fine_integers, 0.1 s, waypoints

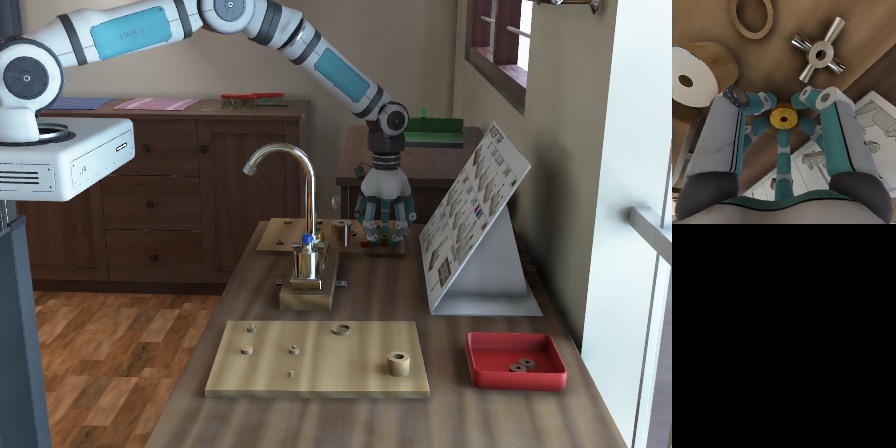R 649 339 833, 0 0 -100, 96 -29 0, 41, tips 0 -28 146, 27 -9 146, 17 23 147, -17 23 146, -27 -9 146. Base. Camera 678 -1242 1352, -8 95 -30, 100 8 0
64904,33927,83253,25243,18660,34,4077,0,-2849,14629,2681,-900,14632,1686,2304,14667,-1657,2272,14647,-2712,-898,14629,0,0,0

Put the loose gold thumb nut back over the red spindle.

64860,33989,83333,25299,18642,-55,3701,0,-2549,14629,2381,-800,14632,1486,2004,14667,-1457,1972,14647,-2412,-798,14629,14,-24,4
